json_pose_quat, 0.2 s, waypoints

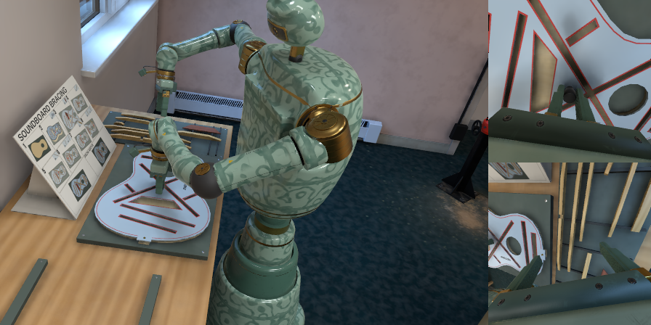R 298 -481 116, 13 31 -94, -5 -95 -32, 110. L 376 -100 46, 0 1 -100, -40 -92 -1, 21. Base. Camera 647 1027 940, -37 -75 -55, -93 34 15
{"right": {"position": [0.298, -0.481, 0.116], "rotation": [0.159, -0.985, 0.038, -0.062], "gripper": 0.110}, "left": {"position": [0.376, -0.100, 0.046], "rotation": [0.003, -0.979, 0.202, 0.000], "gripper": 0.021}, "base": [0.000, 0.000, 0.000]}

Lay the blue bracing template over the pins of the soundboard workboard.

{"right": {"position": [0.297, -0.480, 0.116]}, "left": {"position": [0.376, -0.100, 0.041], "rotation": [0.003, -0.980, 0.200, 0.001], "gripper": 0.000}}
